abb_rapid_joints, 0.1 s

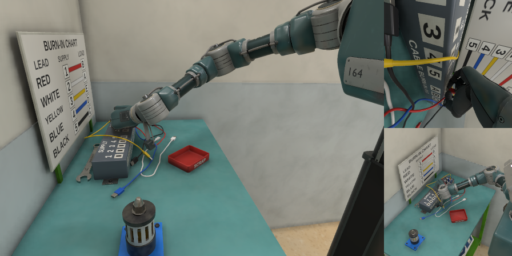R joints 62 48 -89 84 6 -80 36, 615 -404 884, -3 -87 -49, 100 0 -5, 0, tips 15 36 105, 19 55 107, 7 45 63, -10 43 56, -22 42 51. Torso joints 737. Base. Camera 516 367 1194, -17 -91 -39, -98 17 4
MoveAbsJ [62.0,48.5,-89.5,83.6,5.7,-79.8,35.7], vmax, fine, tool0;
g_MoveTo 0.0;
Set_thumb [15.3,36.5,104.6];
Set_index [19.0,55.4,106.5];
Set_middle [6.6,44.8,62.9];
Set_ring [-10.4,43.1,56.1];
Set_little [-21.9,41.6,51.1];
Set_torso [736.9];
Set_base [0.0,0.0,0.0];

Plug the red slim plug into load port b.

MoveAbsJ [61.7,48.3,-89.7,83.5,5.8,-79.7,35.7], vmax, fine, tool0;
Set_thumb [20.7,55.4,93.6];
Set_index [22.7,37.3,94.7];
Set_middle [6.6,44.6,63.1];
Set_ring [-10.7,42.7,55.6];
Set_little [-21.2,41.0,51.7];
